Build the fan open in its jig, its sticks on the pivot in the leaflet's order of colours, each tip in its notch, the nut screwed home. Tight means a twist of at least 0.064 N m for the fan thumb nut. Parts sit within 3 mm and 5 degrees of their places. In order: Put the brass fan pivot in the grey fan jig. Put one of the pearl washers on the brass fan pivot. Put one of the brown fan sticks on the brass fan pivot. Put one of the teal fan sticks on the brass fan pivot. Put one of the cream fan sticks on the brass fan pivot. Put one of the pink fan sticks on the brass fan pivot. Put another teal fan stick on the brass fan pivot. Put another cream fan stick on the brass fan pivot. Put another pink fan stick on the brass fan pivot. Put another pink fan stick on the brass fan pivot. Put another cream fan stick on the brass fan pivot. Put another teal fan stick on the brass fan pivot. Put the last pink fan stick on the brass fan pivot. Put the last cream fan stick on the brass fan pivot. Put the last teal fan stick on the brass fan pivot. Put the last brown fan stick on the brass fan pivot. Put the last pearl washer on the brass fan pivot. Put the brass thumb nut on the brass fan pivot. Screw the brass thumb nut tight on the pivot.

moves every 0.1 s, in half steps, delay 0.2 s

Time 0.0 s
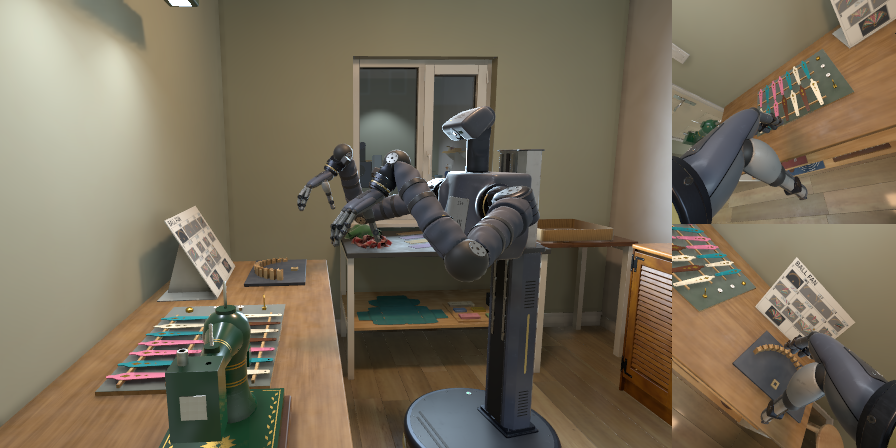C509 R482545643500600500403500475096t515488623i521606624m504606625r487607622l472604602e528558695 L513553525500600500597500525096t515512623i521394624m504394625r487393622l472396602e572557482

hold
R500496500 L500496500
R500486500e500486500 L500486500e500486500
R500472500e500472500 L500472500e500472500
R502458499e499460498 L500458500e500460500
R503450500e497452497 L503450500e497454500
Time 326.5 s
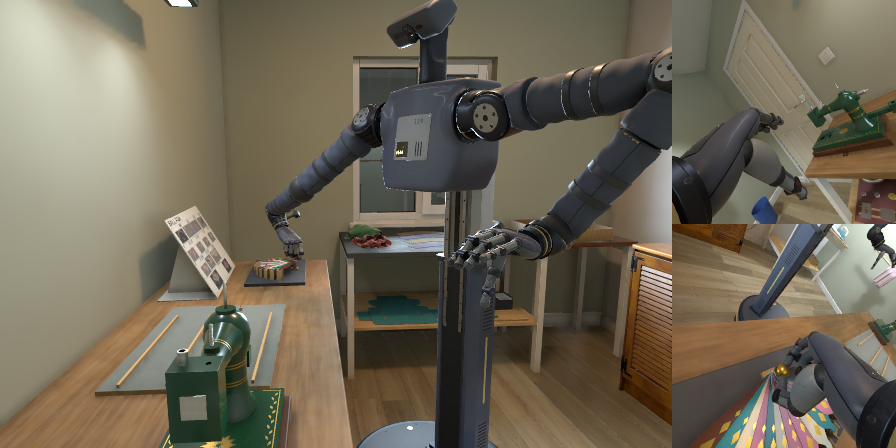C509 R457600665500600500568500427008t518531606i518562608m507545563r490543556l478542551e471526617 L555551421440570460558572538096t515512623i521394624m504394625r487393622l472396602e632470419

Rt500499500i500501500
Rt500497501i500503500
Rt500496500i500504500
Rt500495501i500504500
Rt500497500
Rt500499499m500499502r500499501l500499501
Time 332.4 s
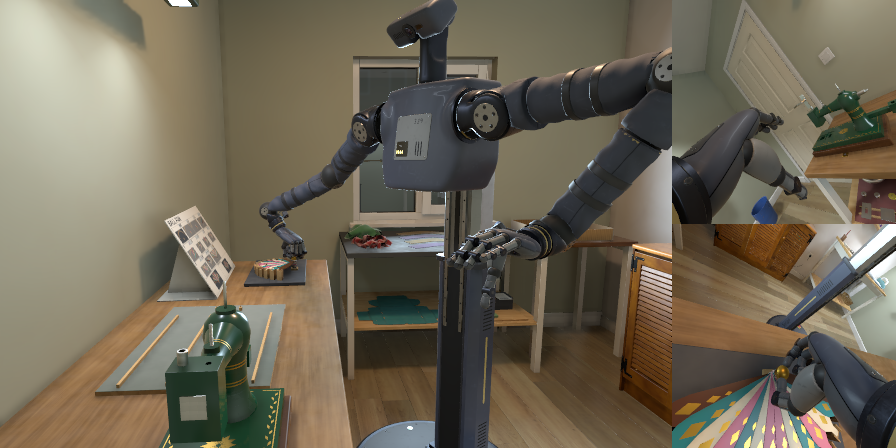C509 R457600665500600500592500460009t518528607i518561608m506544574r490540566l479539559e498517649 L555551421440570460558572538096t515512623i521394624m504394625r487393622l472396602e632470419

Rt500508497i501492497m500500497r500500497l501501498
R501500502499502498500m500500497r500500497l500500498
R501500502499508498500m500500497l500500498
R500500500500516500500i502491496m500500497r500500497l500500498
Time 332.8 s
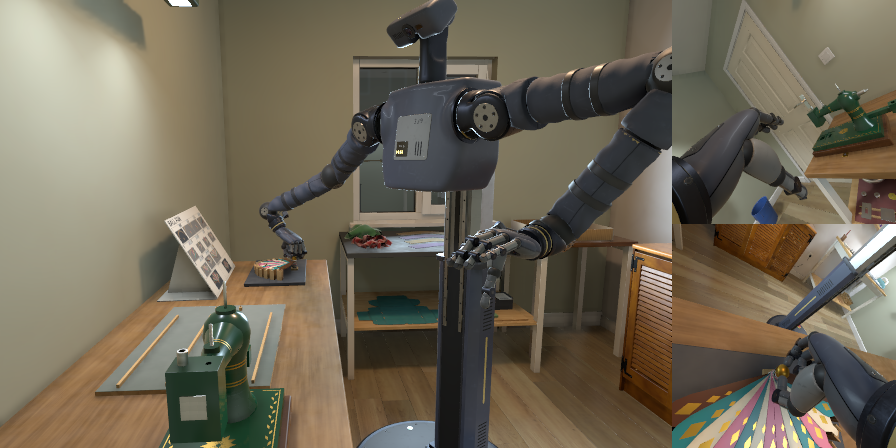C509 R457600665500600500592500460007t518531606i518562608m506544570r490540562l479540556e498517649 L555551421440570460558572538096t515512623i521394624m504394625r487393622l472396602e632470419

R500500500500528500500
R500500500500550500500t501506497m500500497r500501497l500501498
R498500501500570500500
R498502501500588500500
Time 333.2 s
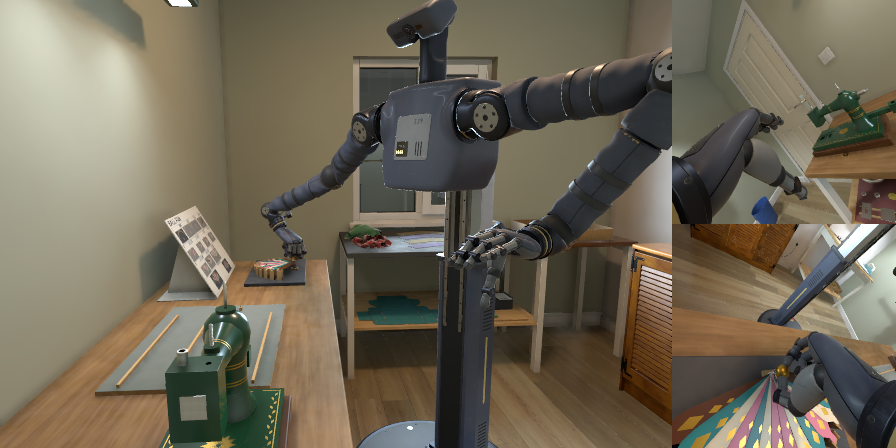C509 R457600665500600500583500445007t517531606i518562609m506544566r491540559l479540553e497517648 L555551421440570460558572538096t515512623i521394624m504394625r487393622l472396602e632470419

R498502501500598500500m500501498r499501499l500501499
R500502503500602500500
R500502503500604500500e589514516
R503502503503606500500r500501499
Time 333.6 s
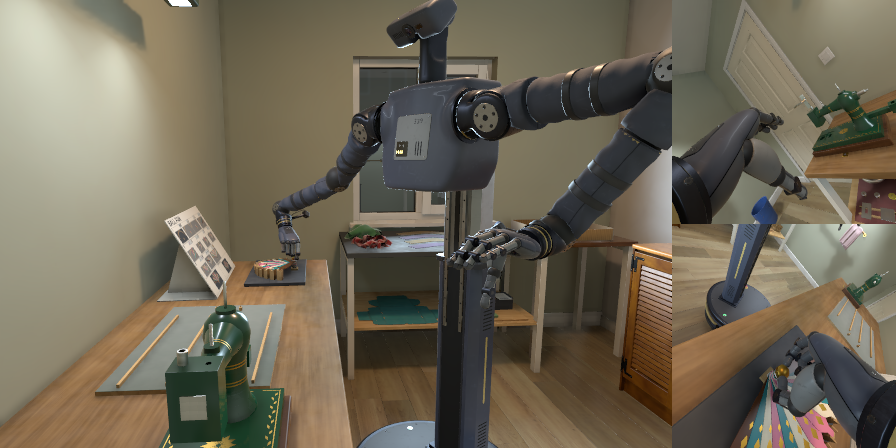C509 R457600665500600500531500405007t517531606i519562609m506544564r490541557l478541552e502520649 L555551421440570460558572538096t515512623i521394624m504394625r487393622l472396602e632470419

R503500503503604500500
R503500503501604502500
R503502503501604502500
R503502503501606502500
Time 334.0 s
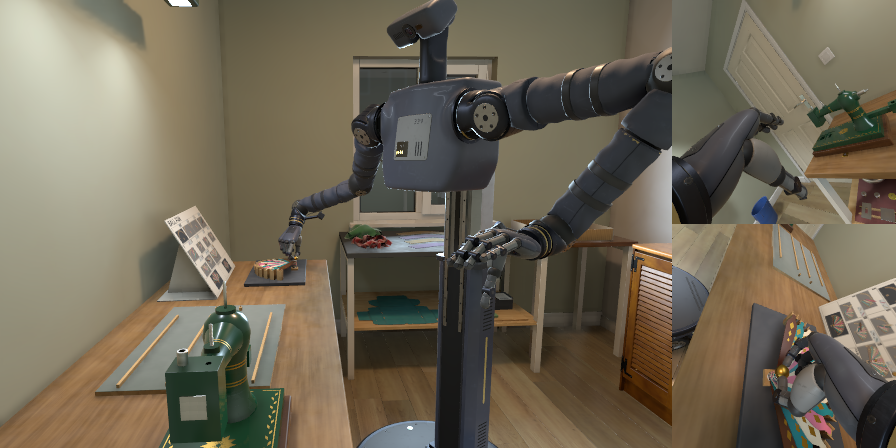C509 R457600666501600500454501411007t517531606i519562608m506545563r490542556l478542551e523524651 L556551421440570460558572539096t515512623i521394624m504394625r487393622l472396602e632470419

R504502502501604502500
R504502499501598502500e577532451
R504502499501592502500e558542441
R502502499501588502500
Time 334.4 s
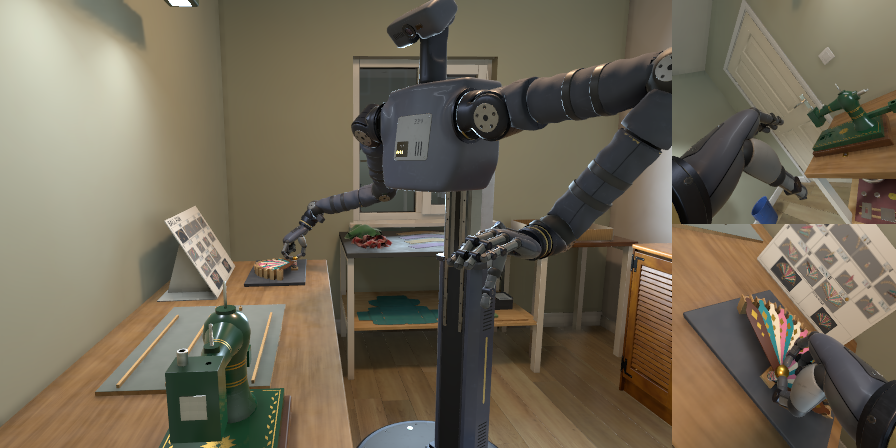C509 R457600667501600500405501469007t517531606i519562608m506545563r490542556l478542551e544529645 L556551421440570460558572539096t515512623i521394624m504394625r487393622l472396602e632470419

R500502497503588500500e518558422
R500502497502590499500
R500502497502594499500
R500502497502598499500
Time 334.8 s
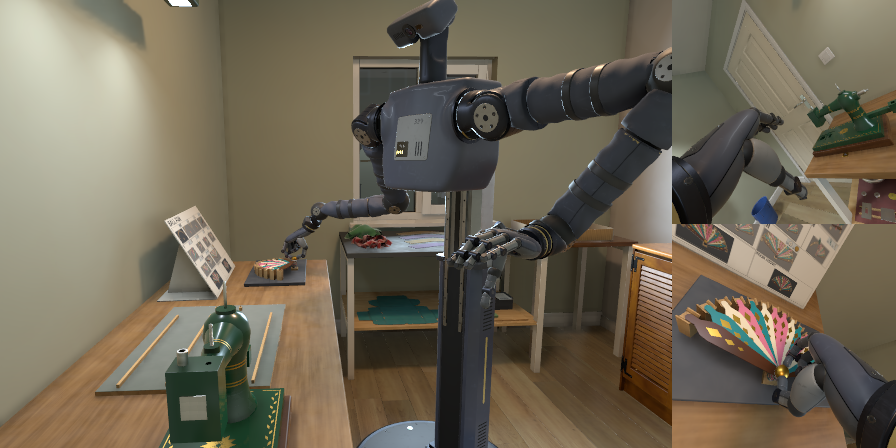C509 R458600667500600499406501535007t518531606i518562609m506545563r490542556l478542551e553539631 L556551421440570460558572538096t515512623i521394624m504394625r487393622l472396602e632470419

R502502496503602497500
R500502494503604497500
R499502496503606497500e388530414
R499502496502606496500
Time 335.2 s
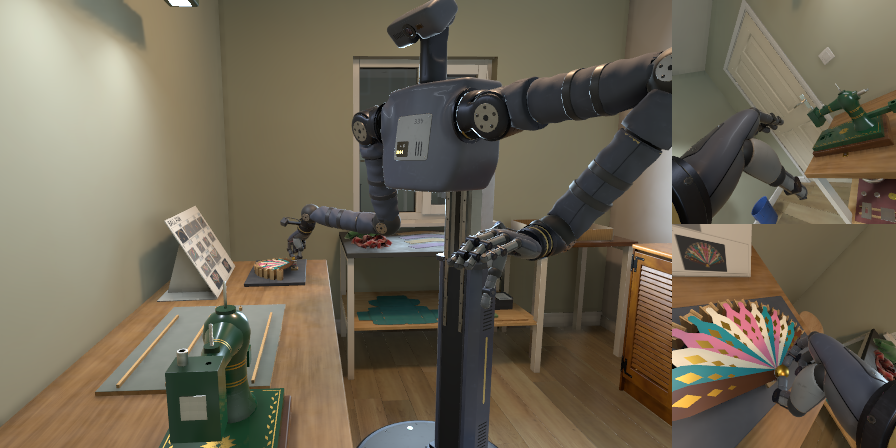C509 R458600667499600499455501589007t518531606i519562609m506545563r490542556l478542551e542554607 L556551420440570460558572539096t515512623i521394624m504394625r487393622l472396602e632470419

R499502496502606496500
R497502497502604496500
R497502497500604497500
R499500498500606497500t502506497i501491495r500501500
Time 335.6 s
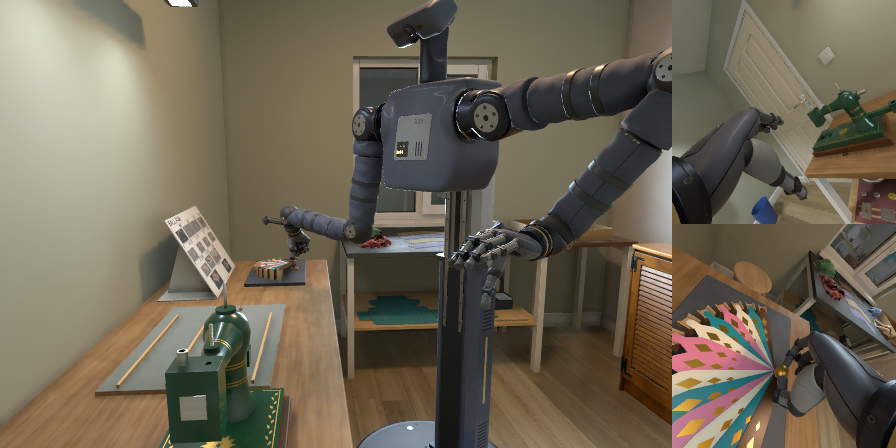C509 R458600666499600500532501595007t518531606i519562609m506545563r490542556l478542551e517558592 L556551420440570460558572539096t515512623i521394624m504394625r487393622l472396602e632470419

R497500500500606497500
R497502500500604497500
R497500500500604497500
R497500500499604498500
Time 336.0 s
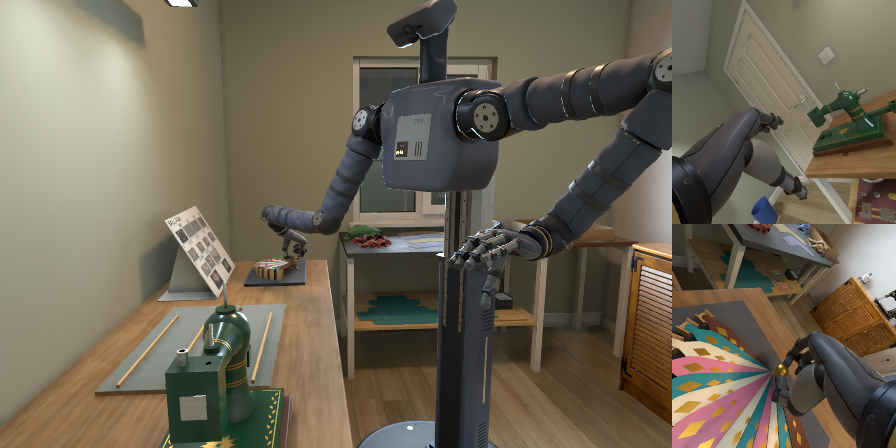C509 R458601665499600500590501544007t518531606i518562608m506545563r490543556l478542551e492550593 L556551420440570460558572539096t515512623i521394624m504394625r487393622l472396602e632470419

R498500501499606498500
R498500501499600498500e449428569
R498500501499586498500e462434561
R497500500500568500500
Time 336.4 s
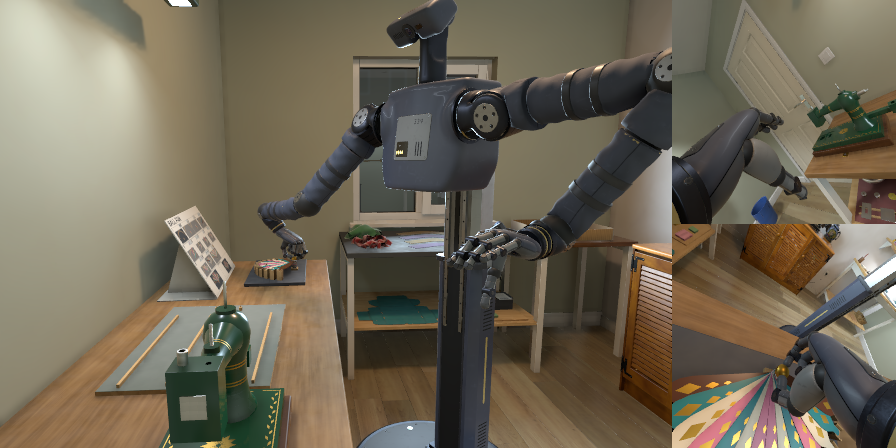C509 R458601665500600500595500468007t519531606i518562608m506545563r490543556l478542551e476537606 L555551420440570460558572539096t515512623i521394624m504394625r487393622l472396602e632470419

R500500500500548500500
R501500502500530500500
hold
hold
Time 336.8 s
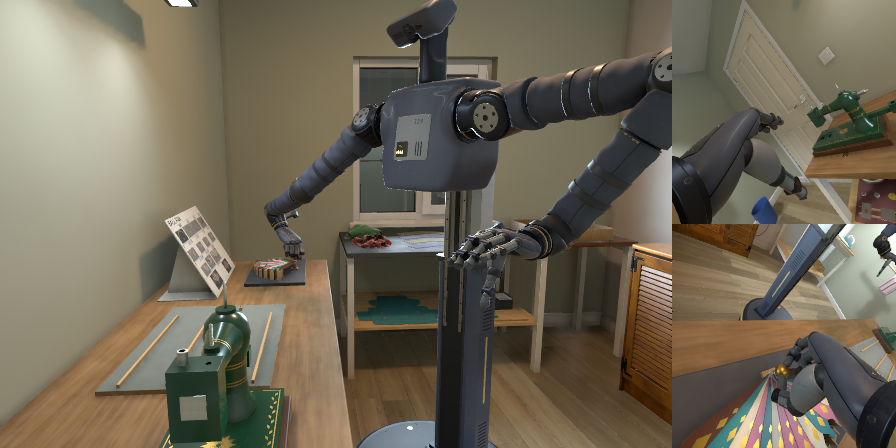C509 R457601665500600500571500429007t519531606i518562608m506545563r490543556l478542551e471527616 L555551421440570460558572538096t515512623i521394624m504394625r487393622l472396602e632470419

hold
Rt500503499i501495498
Rt500501500i500499500
Rt500499500i500501500
Rt500497500i500503500
Rt500495501i500504499
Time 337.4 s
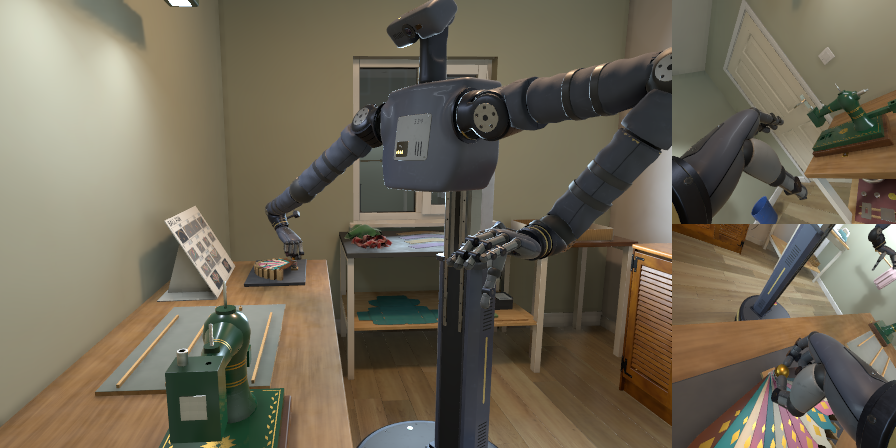C509 R457600665500600500569500428007t519531606i518562609m506545563r490543556l478542551e472527617 L555551421440570460558572539096t515512623i521394624m504394625r487393622l472396602e632470419

R500500500t499495500i499505499m500499502r500499502l500499501
Rm500499506r500497503
Rt499499500m500498507r500498506l501498505
Rm500499507r500499505l500499504
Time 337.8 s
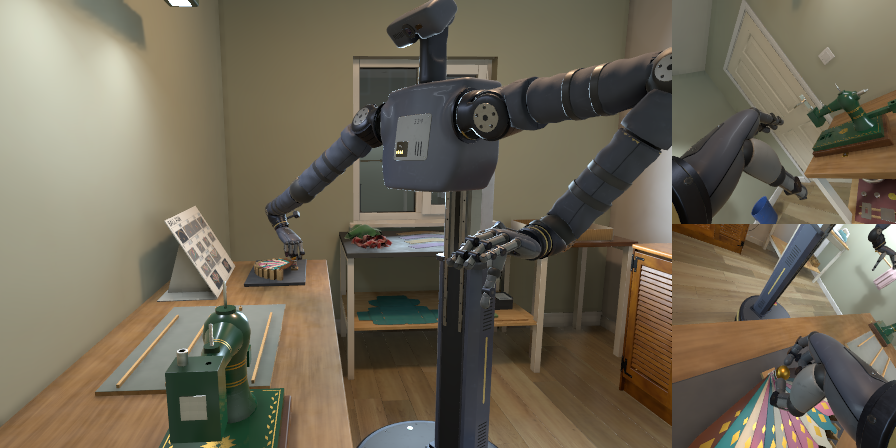C509 R457601665500600500569500428014t519526607i518567608m506545563r490543557l478541552e472527617 L555551421440570460558572538096t515512623i521394624m504394625r487393622l472396602e632470419

Rm500500505r500499504l500499503
R500500500500496500500i500499500m500501504r500499503l500500502
R500500500500482500500r500500502
R502500499500464500500r500500502l501500502e488504473
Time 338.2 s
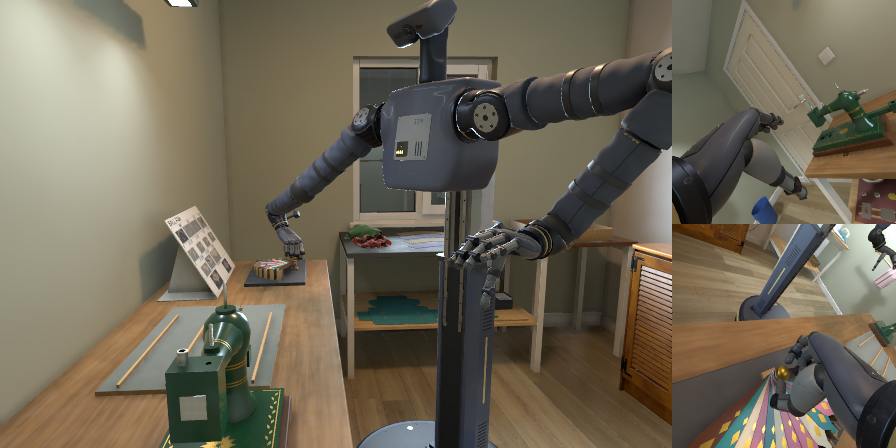C509 R457601665500600500569500428015t518525607i517569608m506543572r490540563l478539556e472527617 L556551421440570460558572538096t515512623i521394624m504394625r487393622l472396602e632470419

R502500499500444500500
R502500499500424500500r500500501l500500502
R502500499500406500500
R503500500502396499500l500500501e524554407
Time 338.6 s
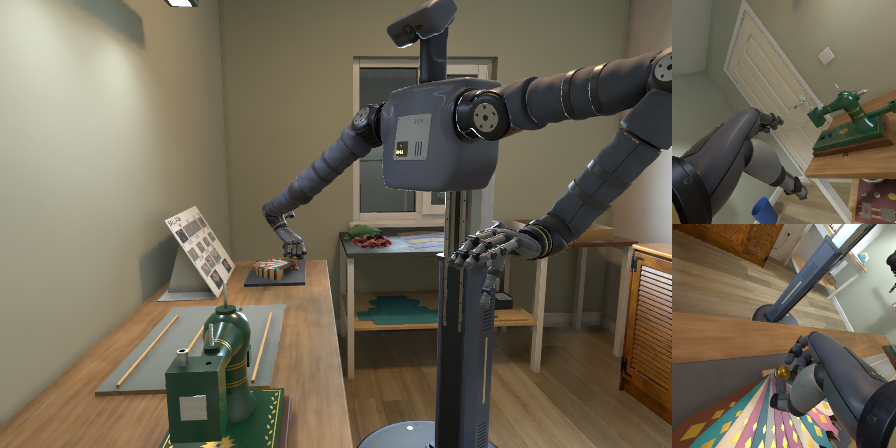C509 R457601665500600500585500448015t518525607i517568608m506544574r490540565l479539558e470528612 L556551421440570460558572538096t515512623i521394624m504394625r487393622l472396602e632470419

R503500500502394499500
R503500500500394500500
R504502502500394500500e584564432
R503502503500392500500
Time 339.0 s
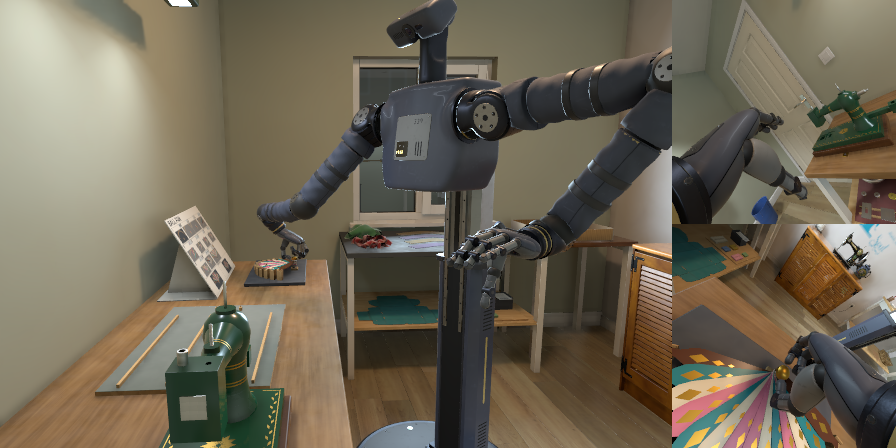C509 R458600665500600500598500519015t518525607i517568608m506544574r490540566l479539559e476540593 L555551421440570460558572539096t515512623i521394624m504394625r487393622l472396602e632470419

R503502503500392500500
R503500503501394502500e608546477
R501500504501394502500
R501500504500394500500
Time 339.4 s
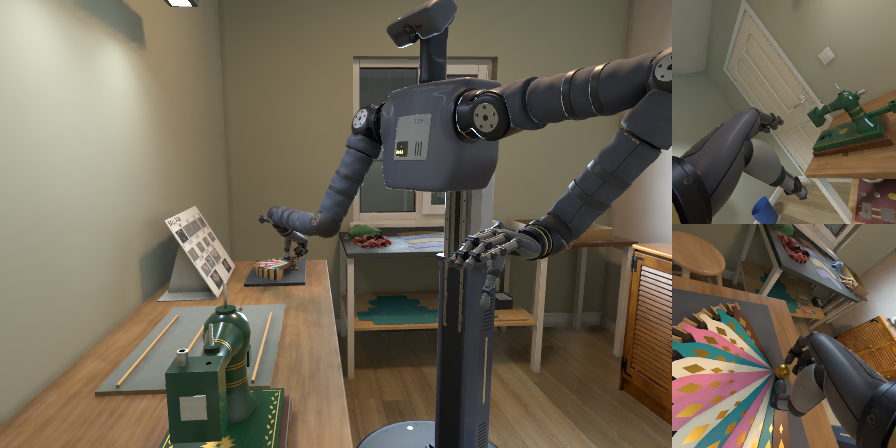C509 R458601666501600499554500584015t518525607i517568608m506544574r490540566l479539559e494552581 L556551421440570460558572539096t515512623i521394624m504394625r487393622l472396602e632470419

R502502506498394501500e624520548
R501502504500392503500
R500500506500392503500
R500500506497394503500
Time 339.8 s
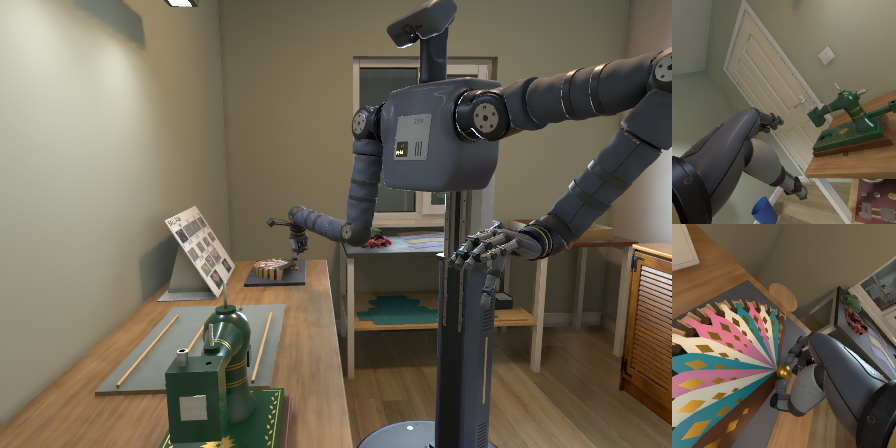C509 R458601666502600500477500597015t518525607i517568608m506544574r490540566l479539559e519559584 L555551420440570460558572539096t515512623i521394624m504394625r487393622l472396602e632470419

R500498506497394503500
R498500504497394503500e565444633
R498500504496394501500e532438625
R498498504496394501500
